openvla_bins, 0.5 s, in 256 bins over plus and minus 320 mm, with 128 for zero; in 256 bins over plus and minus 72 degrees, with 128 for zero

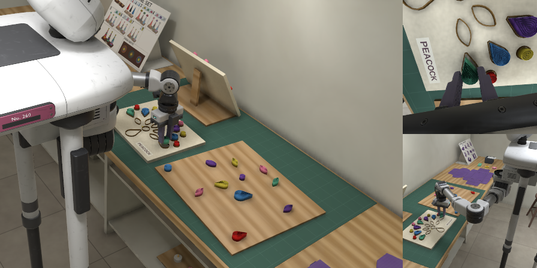R -128 13 1753, -11 82 56, 70 -33 63, 27. Base. Camera 1843, 11 -83 -55

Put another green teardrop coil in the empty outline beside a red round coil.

127 133 131 128 128 128 54 128 128 128
